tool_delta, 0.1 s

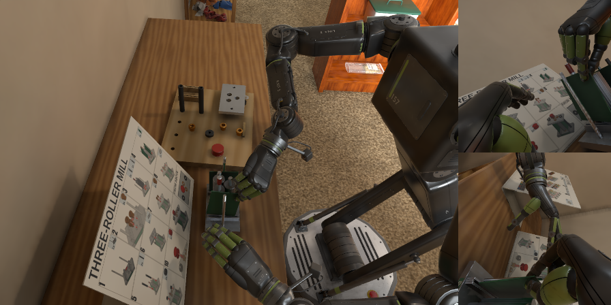R 60 702 483, -62 77 -12, -6 -20 -98, 0, tips 15 40 123, 17 51 125, 7 45 63, -10 43 56, -22 42 51. L 29 732 358, -54 60 59, 48 80 -36, 96, tips 15 12 123, 21 -106 124, 4 -106 125, -13 -107 122, -28 -104 102. Base. Camera 839, 4 74 67, 100 -5 0

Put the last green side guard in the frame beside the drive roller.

R504499504500500500501t504522489i504477488r500499500l500500500 Lt500500500i500500500m500500500 B500500500
